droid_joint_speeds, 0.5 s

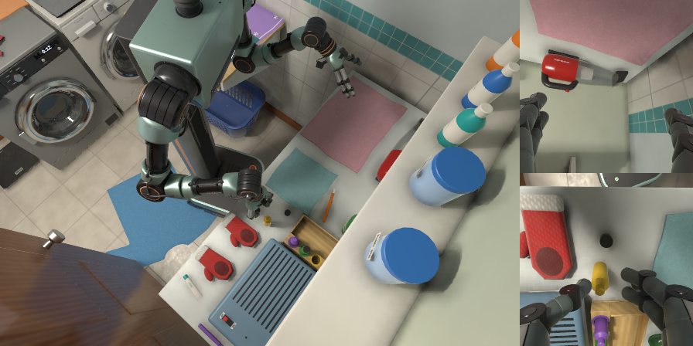R joints -18 23 131 21 -101 -58, 345 -294 975, 16 -1 -99, 29 96 4, 32, tips 0 -25 145, 12 24 147, -12 25 146. L joints -1 1 136 0 -85 -89, 520 240 1146, 76 0 -64, -1 100 0, 126, tips 0 75 145, 12 -74 147, -12 -74 147. Torso joints 867. Base. Camera 433 -559 2033, -12 35 -93, 94 33 0

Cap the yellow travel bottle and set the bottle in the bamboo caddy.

[-0.16, -0.20, -0.16, -0.18, 0.23, -0.23, 0.74, 0.000, 0.000, 0.000, 0.000, 0.000, 0.000, 0.000, 0.000, 0.000, 0.00, 0.00, 0.00, 0.00, 0.00, 0.00, 0.00, 0.000, 0.000, 0.000, 0.000, 0.000, 0.000, 0.000, 0.000, 0.000, 0.000, 0.000, 0.000, 0.000]
